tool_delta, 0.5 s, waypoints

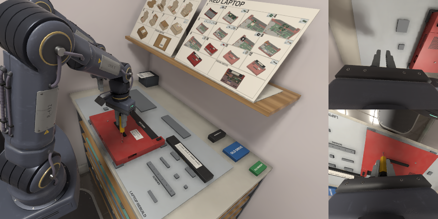R -130 471 581, 0 100 0, -86 0 52, 16. L -322 517 943, 0 100 0, 58 0 -81, 15. Base. Camera 620, 5 55 83, 100 -10 0

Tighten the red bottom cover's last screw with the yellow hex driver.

R500501502500500610484 L500500500500500500500 B500500500
